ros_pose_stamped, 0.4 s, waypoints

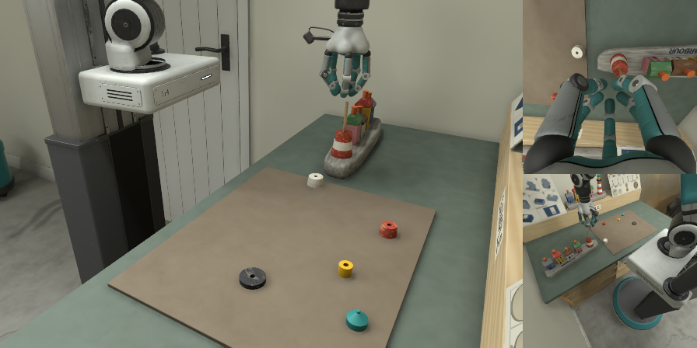R 531 181 1045, 0 -1 -100, 81 58 0, 23, tips 0 -20 147, 18 -6 146, 11 15 147, -12 16 147, -18 -6 147. Base. Camera 742 -788 1292, -36 82 -44, 91 41 1
pose: {position: {x: 0.5309, y: 0.1806, z: 1.0448}, orientation: {x: 0.458, y: 0.889, z: -0.002, w: 0.003}}
gripper: {position: 0.0233}
thumb: {thumb_x: 0.0000, thumb_y: -0.0205, thumb_z: 0.1466}
index: {index_x: 0.0179, index_y: -0.0063, index_z: 0.1464}
middle: {middle_x: 0.0112, middle_y: 0.0153, middle_z: 0.1468}
ring: {ring_x: -0.0116, ring_y: 0.0158, ring_z: 0.1466}
little: {little_x: -0.0178, little_y: -0.0059, little_z: 0.1465}
base: {forward: 0.0000, left: 0.0000, turn_left: 0.000}

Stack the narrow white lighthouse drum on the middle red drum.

pose: {position: {x: 0.5091, y: 0.0801, z: 0.9449}, orientation: {x: 0.410, y: 0.912, z: -0.001, w: -0.001}}
gripper: {position: 0.0468}
thumb: {thumb_x: 0.0000, thumb_y: -0.0315, thumb_z: 0.1466}
index: {index_x: 0.0299, index_y: -0.0093, index_z: 0.1464}
middle: {middle_x: 0.0182, middle_y: 0.0253, middle_z: 0.1468}
ring: {ring_x: -0.0186, ring_y: 0.0258, ring_z: 0.1466}
little: {little_x: -0.0298, little_y: -0.0099, little_z: 0.1465}
base: {forward: -0.0001, left: -0.0002, turn_left: 0.000}
